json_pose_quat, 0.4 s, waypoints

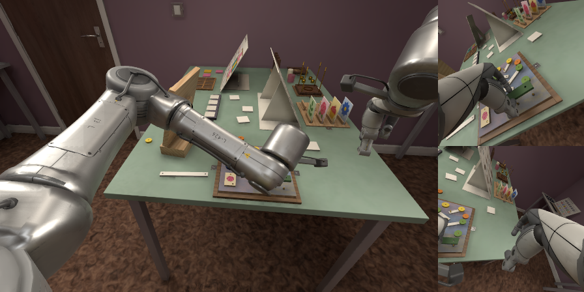R 604 -118 242, 0 0 -100, 98 -18 0, 24, tips 15 23 122, 17 79 124, 6 47 80, -11 43 71. L 607 57 63, 0 0 -100, -95 -30 0, 7, tips 17 -35 122, 18 -69 123, 7 -48 69, -11 -46 62. Base. Head 23 37. Camera 136 33 526, 73 31 -61, 39 -92 0
{"right": {"position": [0.604, -0.118, 0.242], "rotation": [0.001, 0.768, 0.641, -0.001], "gripper": 0.024, "thumb": [0.015, 0.023, 0.122], "index": [0.017, 0.079, 0.124], "middle": [0.006, 0.047, 0.080], "ring": [-0.011, 0.043, 0.071]}, "left": {"position": [0.607, 0.057, 0.063], "rotation": [0.002, -0.807, 0.591, 0.001], "gripper": 0.007, "thumb": [0.017, -0.035, 0.122], "index": [0.018, -0.069, 0.123], "middle": [0.007, -0.048, 0.069], "ring": [-0.011, -0.046, 0.062]}, "base": [0.000, 0.000, 0.000], "head": [0.397, 0.650]}

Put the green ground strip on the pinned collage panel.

{"right": {"rotation": [0.000, 0.768, 0.640, 0.006], "index": [0.017, 0.078, 0.124], "middle": [0.006, 0.047, 0.079], "ring": [-0.011, 0.043, 0.070]}, "left": {"position": [0.603, 0.053, 0.058], "rotation": [0.001, -0.807, 0.590, 0.002], "gripper": 0.000, "thumb": [0.017, -0.039, 0.121], "index": [0.019, -0.065, 0.122], "ring": [-0.011, -0.045, 0.062]}, "head": [0.396, 0.650]}
